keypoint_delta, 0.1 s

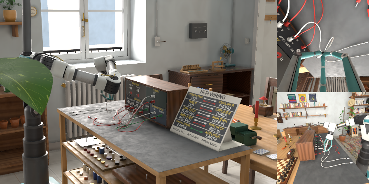R -203 596 2646, 21 93 29, -90 7 44, 4, tips 0 -12 199, 2 4 196, -6 5 198. Base. Camera 700, 0 20 98, 100 0 0

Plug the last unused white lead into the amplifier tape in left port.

R546511512537498448508503505t501533485i479478486m521474485 B500500500
